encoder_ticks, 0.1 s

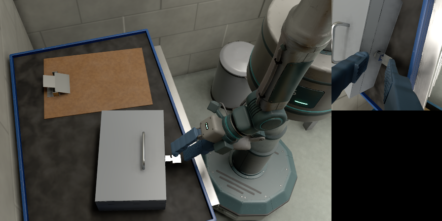R joints 9 47 133 43 -42 -86, 489 -187 58, 40 -52 -75, -41 63 -66, 34. Torso joints 408. Camera 873 -76 908, -47 -22 -85, -48 88 4
2150,2585,3564,2539,1572,1070,34,408

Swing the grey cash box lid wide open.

2188,2566,3572,2449,1615,1102,34,408
